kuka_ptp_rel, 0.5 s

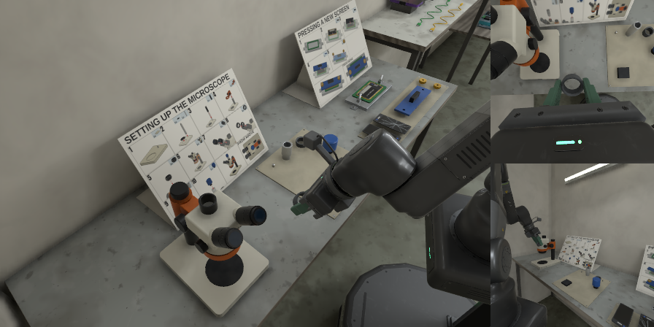R joints -38 22 112 -43 39 91, 481 147 1019, 45 -20 -87, -35 -94 3, 41. Torso joints 472. Base. Camera 443 575 1564, 25 -65 -72, -94 -33 -3

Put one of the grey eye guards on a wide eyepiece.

PTP_REL {A1 -12.82, A2 4.18, A3 -13.88, A4 -5.84, A5 15.83, A6 11.48}
GRIP(31.0)
